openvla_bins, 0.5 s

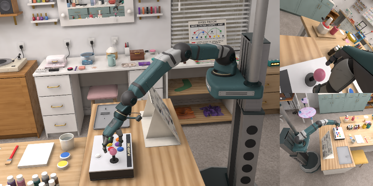R -124 250 1332, 4 91 41, -81 27 -52, 42, tips 15 8 125, 15 87 125, 6 43 74. Base. Camera 899, -5 -91 -41

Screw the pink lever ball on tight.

146 58 114 128 128 128 137 128 128 128 128 128 128 128 128 128 128 128 128
